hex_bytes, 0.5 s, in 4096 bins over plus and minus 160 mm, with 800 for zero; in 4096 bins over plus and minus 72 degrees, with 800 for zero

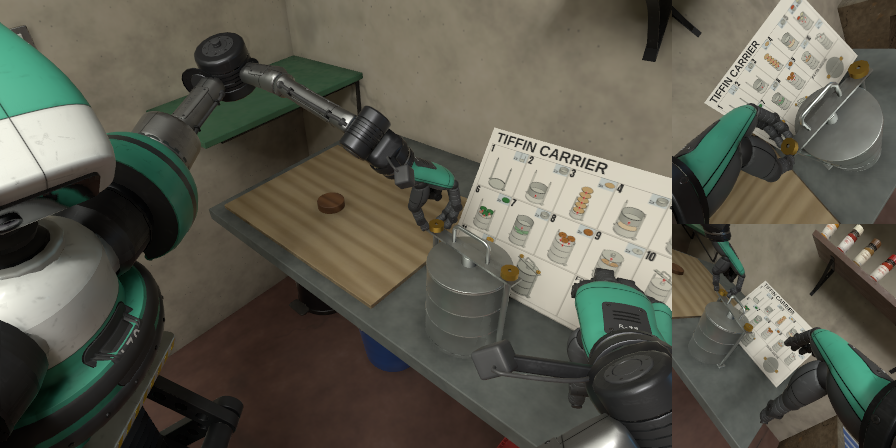R 221 428 321, 14 92 36, 34 -39 86, 96, tips 15 -12 123, 21 106 124, 4 106 125, -13 107 122, -28 104 102. L 122 502 647, 3 100 1, -96 3 -29, 18, tips 12 -30 123, 24 -66 125, 6 -61 124, -10 -43 56, -22 -42 51. Base. Camera 706, -6 60 80, 99 10 0

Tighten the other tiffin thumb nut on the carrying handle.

8008008008008008000008008008008008008008008008008008008008008008008007F76418018017F3A8D80A8628127FA7B18037FF77580880480082A7F880A824800800800
